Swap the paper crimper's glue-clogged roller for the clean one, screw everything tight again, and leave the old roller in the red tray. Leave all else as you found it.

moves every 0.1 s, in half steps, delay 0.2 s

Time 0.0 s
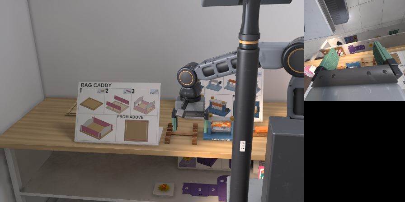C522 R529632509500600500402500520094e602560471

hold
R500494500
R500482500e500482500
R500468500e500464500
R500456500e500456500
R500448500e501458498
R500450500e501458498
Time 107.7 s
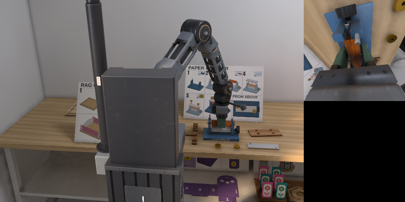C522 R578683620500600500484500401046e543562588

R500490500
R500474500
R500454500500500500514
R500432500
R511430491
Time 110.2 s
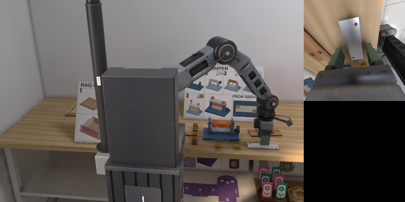C522 R621690589500600500484500401060e566578571

R499510502
R499522502
R499530502
R502528501
R500520500
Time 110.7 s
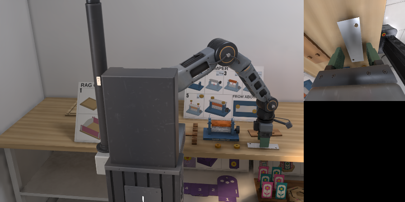C522 R621694589500600500484500401060e567581571

R500512500501500498460
R500508500501500498460
R500504500500500500460
hold
R500500500500500500460
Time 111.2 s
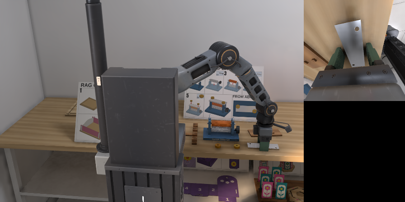C522 R621698589500600500484500401054e568584572

R500500500500500500460
R500500500500500500490
R500500500500500500490
R500500500500500500490
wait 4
R500482500
R497458500
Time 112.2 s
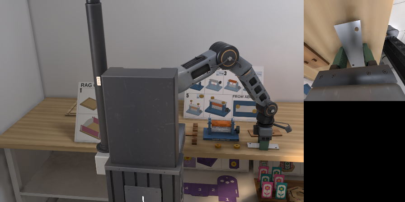C522 R621698589500600500484500401043e568584572

R493430505
R485408511
R472402520
R458408530
R446420540
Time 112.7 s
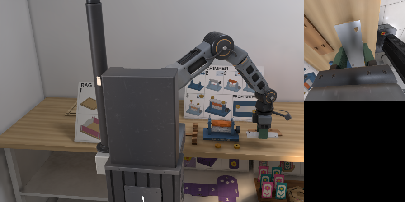C522 R618678591501600500484501401043e560569571

R437434548
R427448556
R419462559
R416478562
R415492564
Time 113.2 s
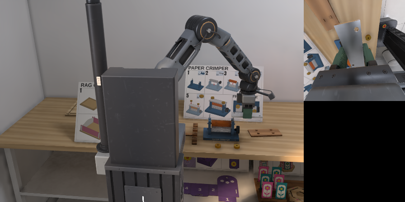C522 R599661605501600500484500401043e543555574

R419508559
R430518553
R453524536
R476526519
R489520506
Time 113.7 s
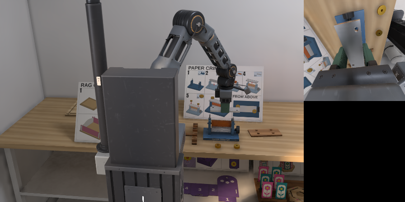C522 R580663619500600500484500401043e535552580

R497512503500500500500
R500508500
hold
hold
hold
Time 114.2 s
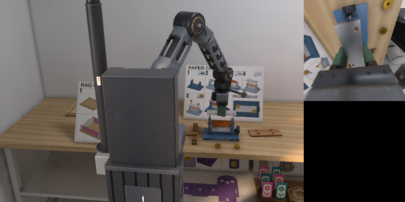C522 R578667620500600500484500401043e536554582

R500512500
R502524501
R502530501
R500528500
R498522499
R500518500
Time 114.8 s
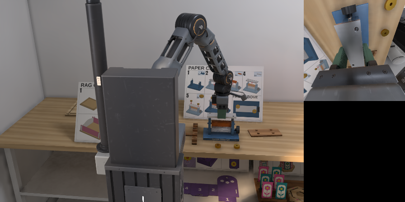C522 R579672620500600500484500401043e539557585

R500512500
R500506500
hold
hold
R500506500500500500515
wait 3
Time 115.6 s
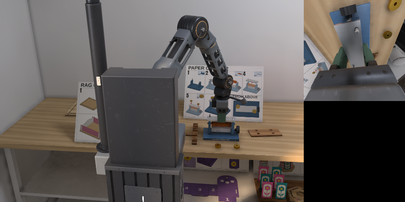C522 R579676620500600500484500401043e540558586

hold
hold
hold
hold
R500488500
R498470499
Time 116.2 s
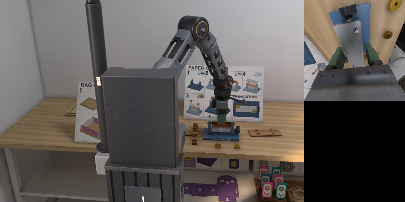C522 R579676620500600500484500401058e540559586

R496454489500498500484
R491442471500494500500
R485454444500488500500
R475484417499482502500
R471520408499478502500
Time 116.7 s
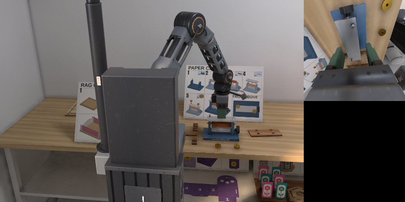C522 R577665615501600501487501401058e534550578

R473550415500478500500
R480572432498480499500
R486586453498480499500
R493578475500484500500
R496558489500492500500
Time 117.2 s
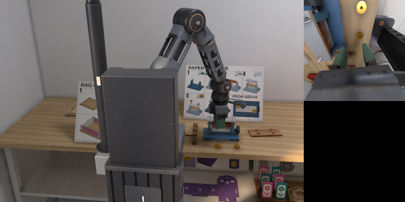C522 R571677593500600500507500400042e540553574

R498534496500496500500
R498520499
R500510500
R500506500
hold
